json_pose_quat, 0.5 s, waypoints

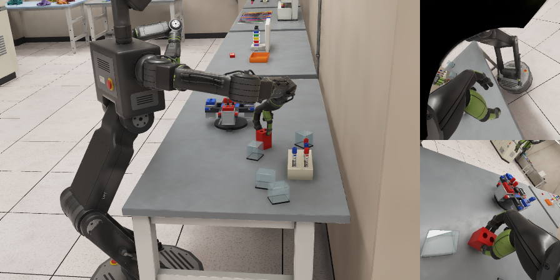R 440 -280 923, 0 0 -100, -2 100 0, 35, tips 15 19 125, 24 69 126, 6 69 125, -10 41 66, -22 39 60. L 386 360 1045, 0 0 -100, 67 74 0, 55, tips 15 -12 124, 24 -81 125, 6 -82 126, -10 -40 66, -22 -39 59. Base. Camera -639 -1641 1606, 48 79 -38, 84 -54 -5
{"right": {"position": [0.440, -0.280, 0.923], "rotation": [0.001, 0.009, -1.000, -0.002], "gripper": 0.035, "thumb": [0.015, 0.019, 0.125], "index": [0.024, 0.069, 0.126], "middle": [0.006, 0.069, 0.125], "ring": [-0.010, 0.041, 0.066], "little": [-0.022, 0.039, 0.060]}, "left": {"position": [0.386, 0.360, 1.045], "rotation": [0.001, 0.360, 0.933, -0.002], "gripper": 0.055, "thumb": [0.015, -0.012, 0.124], "index": [0.024, -0.081, 0.125], "middle": [0.006, -0.082, 0.126], "ring": [-0.010, -0.040, 0.066], "little": [-0.022, -0.039, 0.059]}, "base": [0.000, 0.000, 0.000]}

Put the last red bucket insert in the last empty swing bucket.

{"right": {"position": [0.442, -0.277, 0.953], "rotation": [0.002, -0.005, -1.000, -0.002], "gripper": 0.018, "thumb": [0.017, 0.038, 0.120], "index": [0.023, 0.060, 0.124], "middle": [0.006, 0.061, 0.123], "ring": [-0.010, 0.041, 0.060], "little": [-0.021, 0.040, 0.055]}, "left": {"position": [0.386, 0.359, 1.045], "thumb": [0.014, -0.011, 0.124], "index": [0.024, -0.082, 0.125], "little": [-0.022, -0.040, 0.059]}}
